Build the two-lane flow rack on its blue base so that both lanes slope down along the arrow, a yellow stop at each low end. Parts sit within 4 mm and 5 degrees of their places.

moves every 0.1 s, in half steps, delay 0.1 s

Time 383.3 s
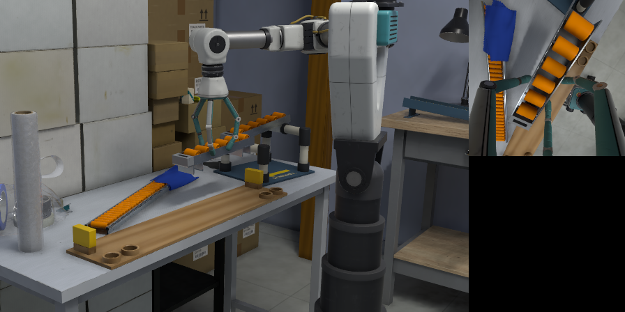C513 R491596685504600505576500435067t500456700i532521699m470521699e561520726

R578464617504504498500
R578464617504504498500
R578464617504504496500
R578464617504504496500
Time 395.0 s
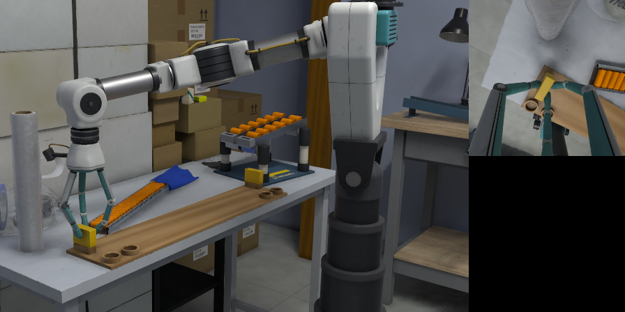C513 R422623583499600500559501581019t500480699i512508698m489508698e490535641

Rt500512497i498492499m502491498
hold
hold
R502474500
R504448502
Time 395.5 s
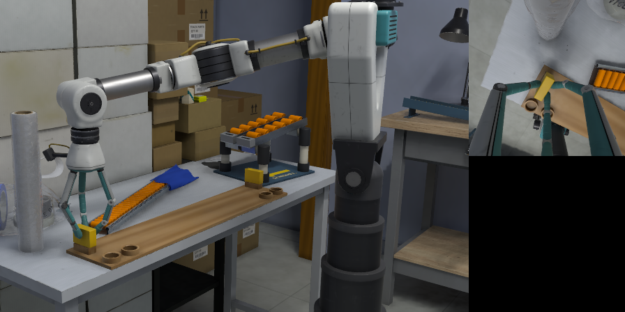C513 R422623583499600500559501581019t500479699i512507698m489507698e490535641

R508414512i499492498m501491498
R518392526
R535392551502502498500
R551404577t500512497i492495497m508495497
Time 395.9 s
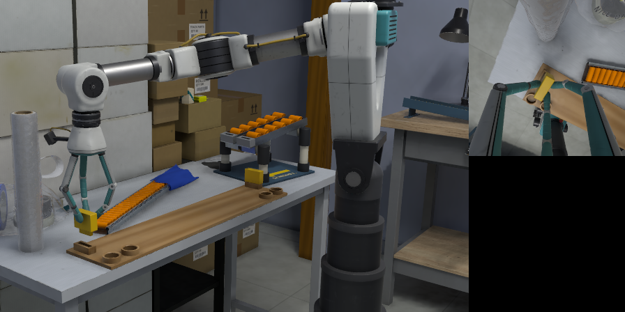C513 R423611585498600500559501581019t500479699i512507698m488507698e489529646

R563432599502504496500
R570454611502504496500
R574470617504504496500i494493497m507492497
R576478619504504496500
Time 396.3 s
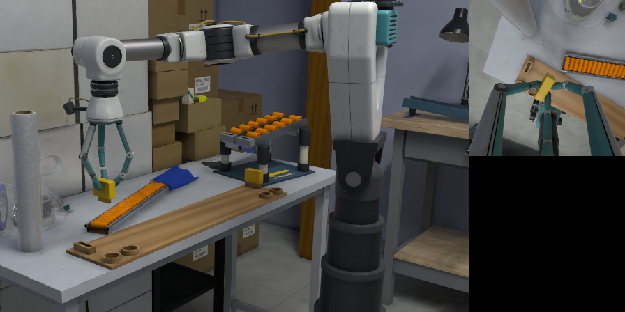C513 R432599600499600501561500579018t500481699i510509698m489509698e493523665

R576480621504504494500
R576482619502504494500
R576480619502504494500i495492497
R576480619504504496500
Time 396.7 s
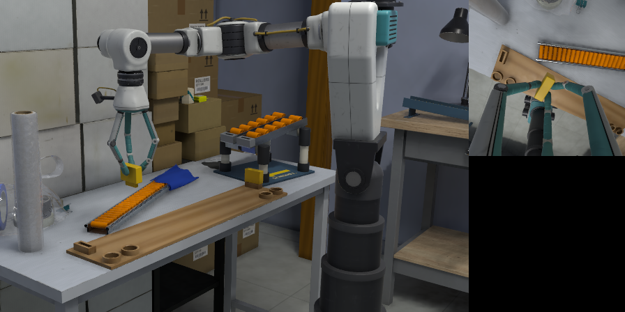C513 R444595620501600502562498578018t500480699i510509697m490509698e503522685

R574480619504504496500
R574480619504504496500
R576482619504504496500m505491497
R576482619504504496500
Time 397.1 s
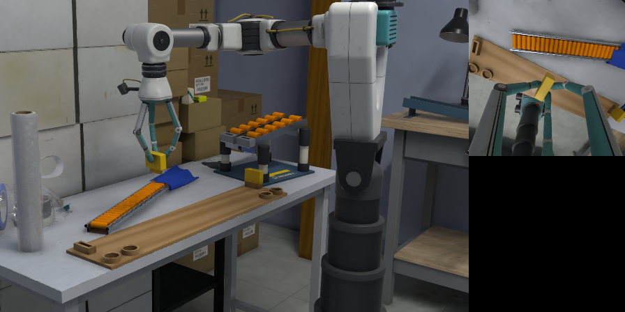C513 R456593641503600504564495577018t500480699i510508697m490509698e516520702

R576480619502504496500i496492498
R574480619502504496500
R576480619504504496500
R576480619504504496500i494494497m507494497
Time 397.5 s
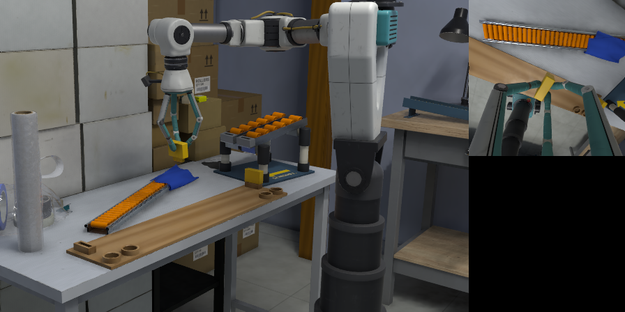C513 R468590662504600505566494575018t500480699i510508698m490508698e533518715

R576480617504504496500
R574480617504504496500
R574480619504504496500
R576480619504504496500
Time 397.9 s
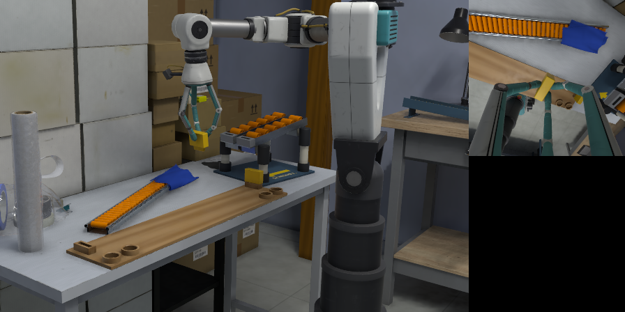C513 R480587682506600507567491573018t500480699i510509697m490509698e552516723

R576480619504504496500
R576480619504504496500
R574480619504504496500e600484509
R574480619504504496500m505492497e596484505
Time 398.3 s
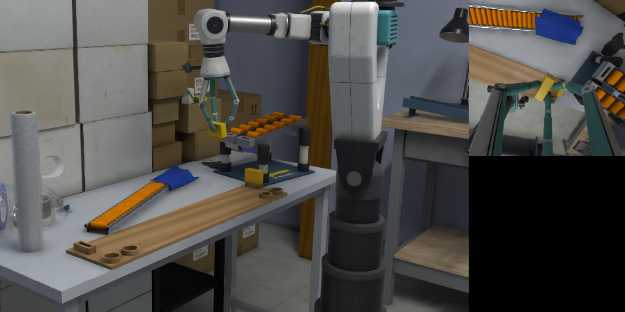C513 R492584703508599508569488572018t500480699i510509697m490509698e570514728

R574482617504504496500m506493497e592486501
R574488613504504496500
R565498597
R551508575504504498500
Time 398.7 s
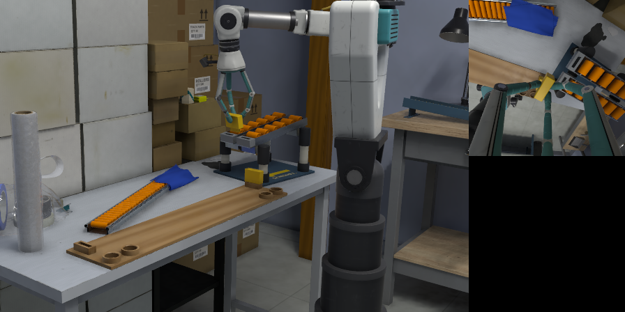C513 R504582723510599510570486570018t500480699i510509697m491508697e585511729

R531516546
R518520522
R508516506
hold
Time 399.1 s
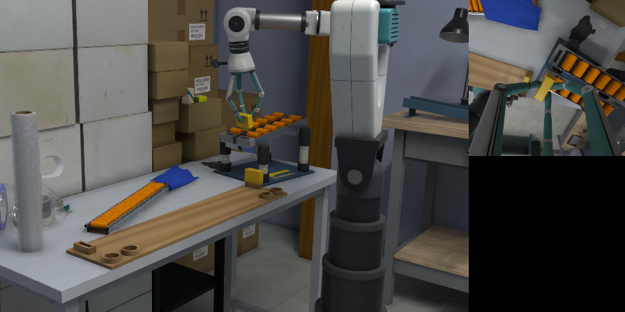C513 R511584734511599511571485568018t500480699i510509697m491508697e592511728

hold
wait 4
R498496496
hold
hold
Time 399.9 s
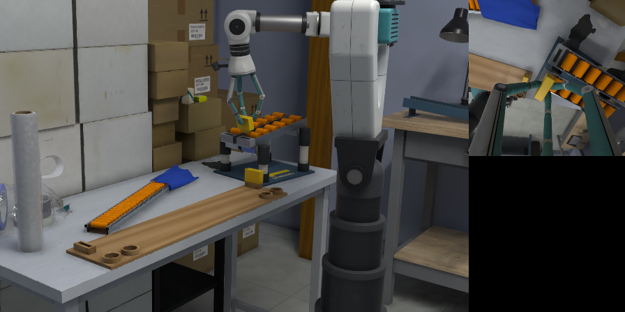C513 R511585734511599511571484568018t500480699i510509697m491508697e592511728

R500496496
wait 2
R502500496496496504500
R502504496494494506500
R504510498494496506500
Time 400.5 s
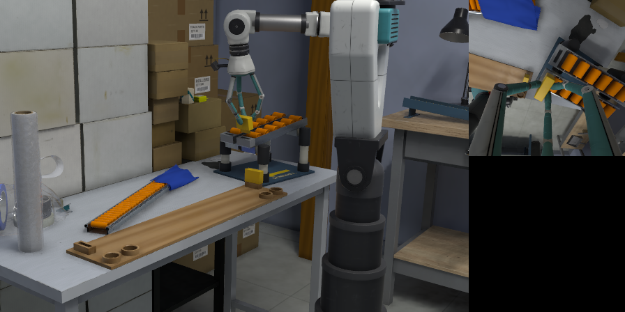C513 R511585733511599511571485569018t500480699i510509697m491508697e592511728

R504516498
R504522500
R504524500
R506524500
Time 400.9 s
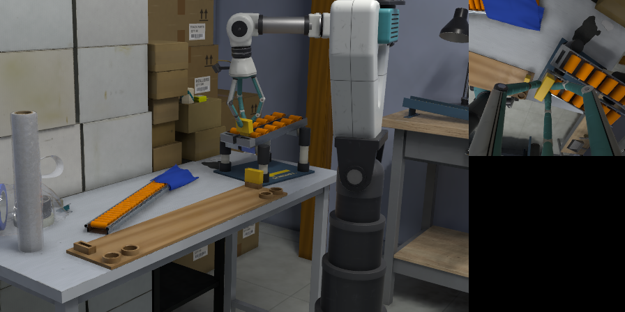C513 R511588733508599508570489570018t500480699i510509697m491508697e594512728

R504522500
R504516498
R502508498
hold
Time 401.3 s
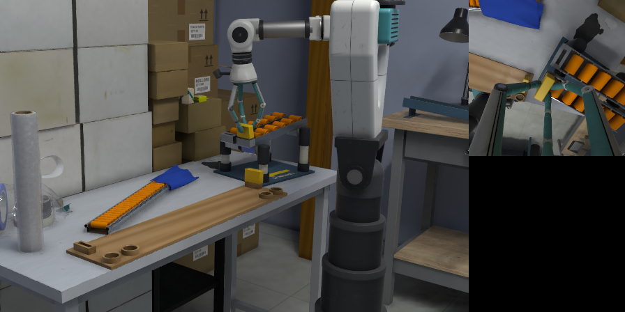C513 R511592734508599508570489570018t500480699i510509697m491508697e594512728

hold
Rt500508497i496495498m504495498
Rt500503499i499498499m501498499
Rt500499500i501500500m499500500
Rt500499500i501501500m499501500
Rt500498500i502501500m498501500
Rt500498500i502501500m498501500
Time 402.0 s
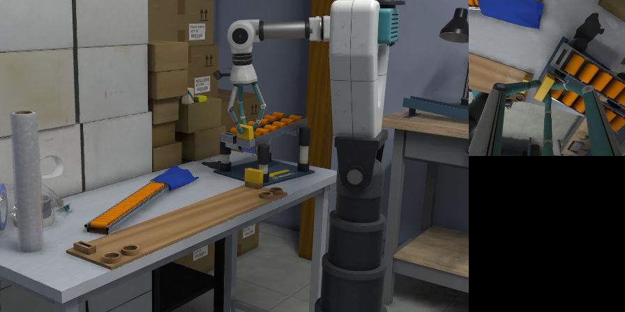C513 R512593734508599508570489570021t500478699i511510697m489510697e594512728

Rt500496500i506502500m494503500
Rt500497500i507502501m492502501
Rt500499500i507502502m493502502
Ri505501502m495501502
R500492496
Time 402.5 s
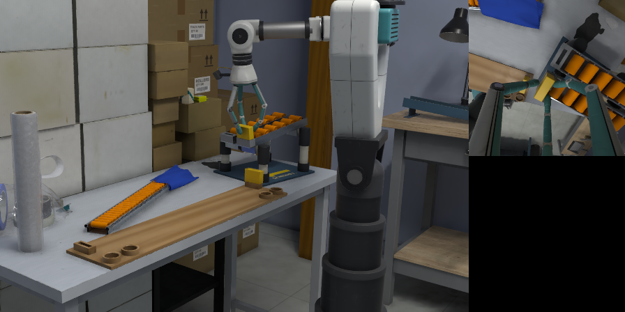C513 R511593734508599508570489570033t500474699i518512698m482512698e594512728

R500474494i502500500m498500500
R496450492i501500500
R494418482502498500500i501500500
R495400464504496498500t500497500i503502500m497501500
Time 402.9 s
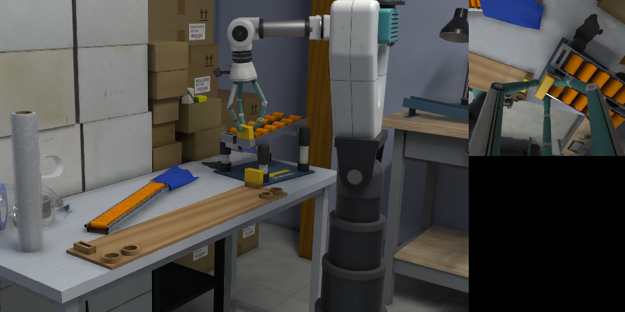C513 R511590734508599508570489570037t500475699i521512699m479513699e594512728

R497416430508490496500t500495500i504502500m496502500
R503452400512486492500t500496500i504502500
R510506384516482488500e468498506
R514552388516482488500
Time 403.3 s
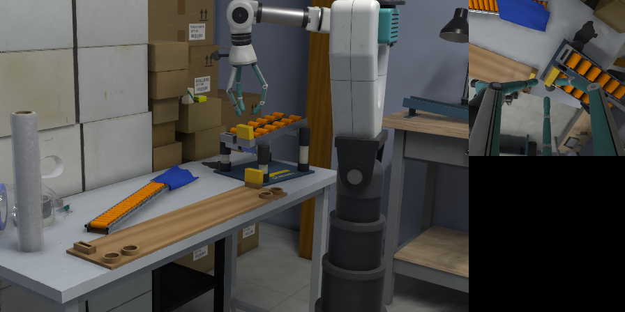C513 R511577725509599512567485573045t500471699i525514699m475514699e592510728

R517590412514484490500
R521614440510488492500
R524626474
R524626498502496498500
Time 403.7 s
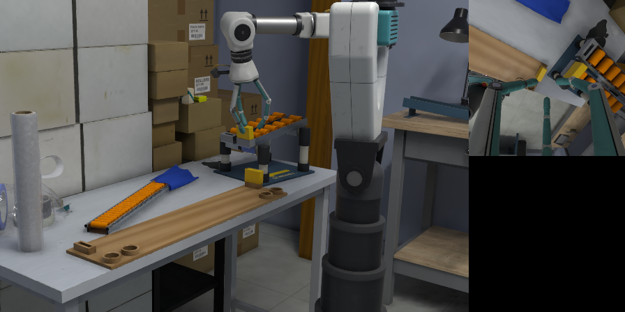C513 R513589710513597522558474577046t500471699i525515699m475515699e586512729

R520610512
R516588514
R512562512
R508542508
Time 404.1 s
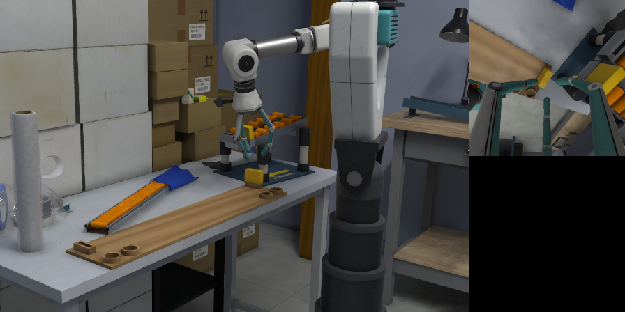C513 R517608711514596523557473578046t500471699i525515699m475515699e586517728

R504522504
hold
hold
hold
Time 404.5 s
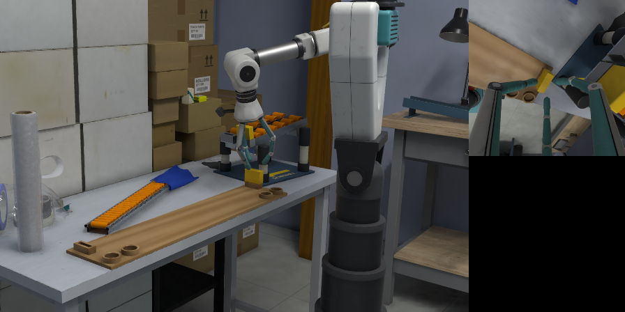C513 R518614713514596523557473578046t500471699i525515699m475515699e586518728

hold
R502508500
R504518502
R506532504498500498500
R506536506
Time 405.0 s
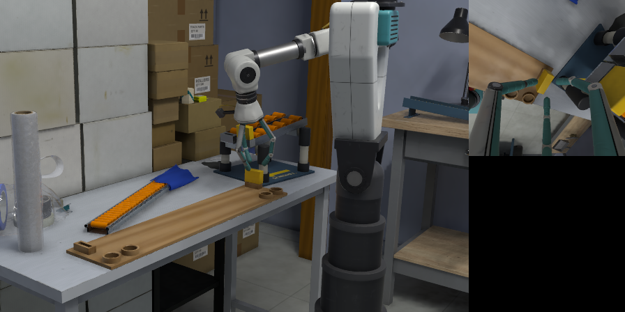C513 R518615713514596523557473578046t500471699i525515699m475515699e587519728

R506536506
R506528504
hold
hold
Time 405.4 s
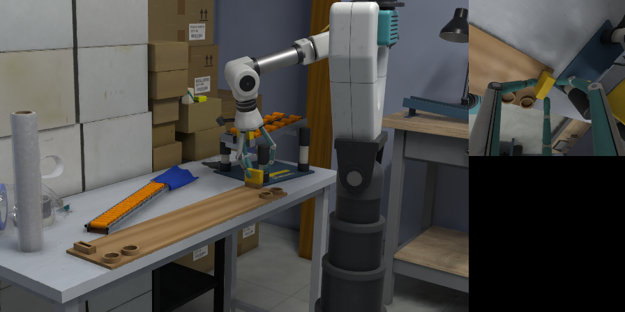C513 R519621714515596522557473578046t500471699i525515699m475515699e586520728

R500500498
Rt500502500i498499500m502499500
Rt500508500i493496500m507496500
Rt500503500i499499500m501499500
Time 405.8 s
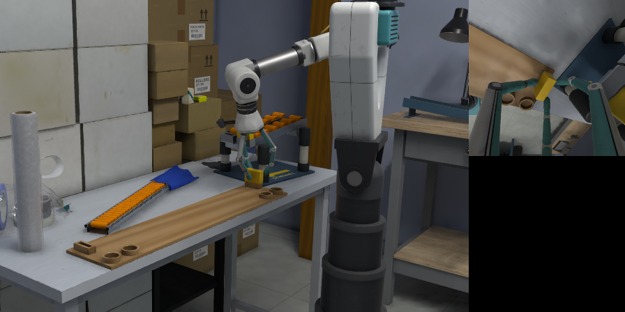C513 R519622715515596522557474578044t500472699i525514699m475514699e586521728

Rt500504499i494497499m506496499
Rt500501500i499499500m502499500
Rt500504500i496498500m504498500
Rt500503501i497498501m503498501
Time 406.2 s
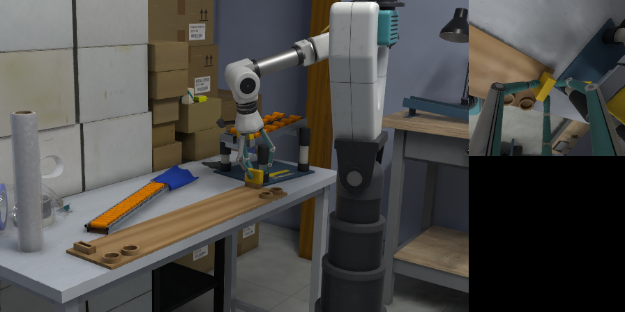C513 R519622715515596522557474578032t500477699i520511699m481511699e586521728

Rt500504500m503498500
Rt500501499i498499499
R502498498t500505498i493496497m507496497
Rt500509497i488493495m512493495
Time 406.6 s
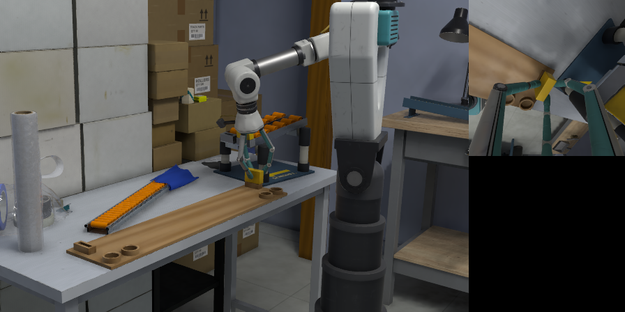C513 R519622715515596522557474578028t500479699i517510699m483510700e586521728

Rt500510497i489493496m512493495
Rt500511497i490493496m510493496
Ri493494497
hold
